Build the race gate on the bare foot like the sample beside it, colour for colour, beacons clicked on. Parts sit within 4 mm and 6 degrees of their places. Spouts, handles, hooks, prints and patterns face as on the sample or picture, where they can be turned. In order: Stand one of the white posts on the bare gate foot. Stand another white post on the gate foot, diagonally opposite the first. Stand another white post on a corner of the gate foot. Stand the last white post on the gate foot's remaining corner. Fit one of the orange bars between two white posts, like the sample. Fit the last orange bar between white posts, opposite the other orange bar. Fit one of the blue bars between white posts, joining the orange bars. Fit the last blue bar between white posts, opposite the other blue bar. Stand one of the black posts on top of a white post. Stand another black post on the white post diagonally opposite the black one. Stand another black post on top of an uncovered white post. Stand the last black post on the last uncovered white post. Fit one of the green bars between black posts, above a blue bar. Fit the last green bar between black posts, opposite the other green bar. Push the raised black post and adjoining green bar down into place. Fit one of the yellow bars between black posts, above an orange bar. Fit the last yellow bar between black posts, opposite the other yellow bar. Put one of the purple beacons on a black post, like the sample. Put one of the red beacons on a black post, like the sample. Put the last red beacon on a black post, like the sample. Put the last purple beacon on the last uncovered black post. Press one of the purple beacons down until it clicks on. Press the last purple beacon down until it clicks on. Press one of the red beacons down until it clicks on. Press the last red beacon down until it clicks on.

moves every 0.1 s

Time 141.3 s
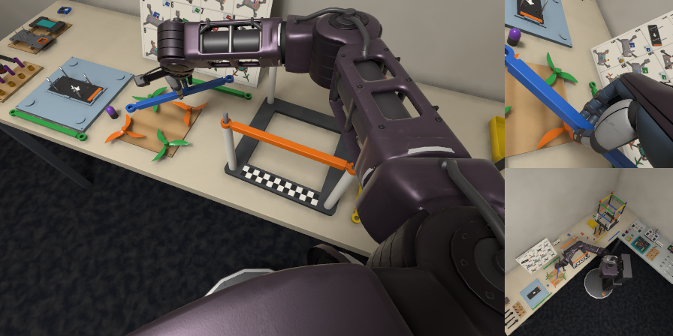C560 R453608367499600501455499589009t512527604i517549605m504549605r490548602l477545591e529556331 E477560

B491485510
B495492505
hold
hold
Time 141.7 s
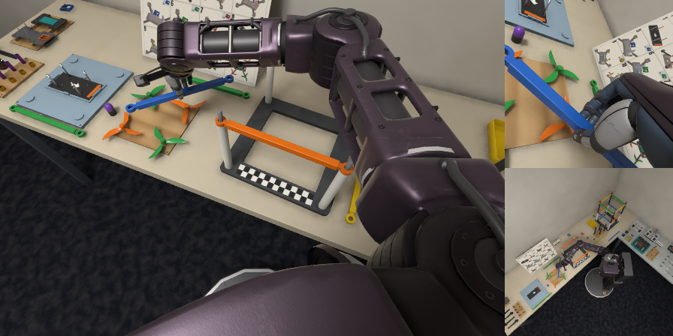C560 R453608367500600501455499589009t512527604i517549605m504549605r490548602l477545591e530556331 E477560

hold
hold
hold
R500488498
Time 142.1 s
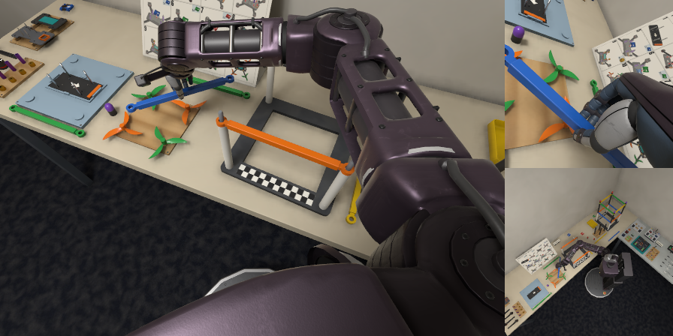C560 R454608367500600500455499589009t512527604i517549605m504549605r490548602l477545591e531556331 E477560

R500475499
R502459499500499500500
R505451497500497500500
R510449496500495500500
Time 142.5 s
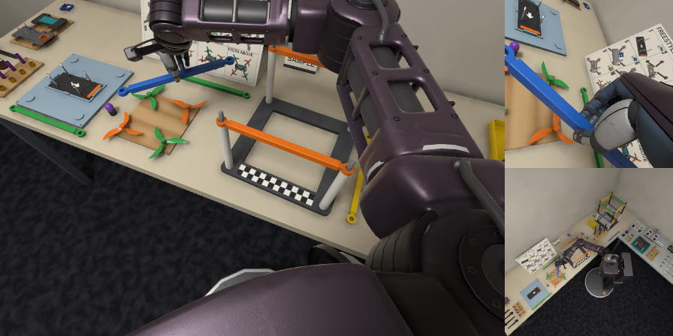C560 R455595367499600500453499588009t512527604i517549605m504549605r490548602l477545591e533550331 E477560

R517455494500492500500e523476499
R525469493500489499500e532483497
R532482492500485499500e540490495
R539490490500483499500
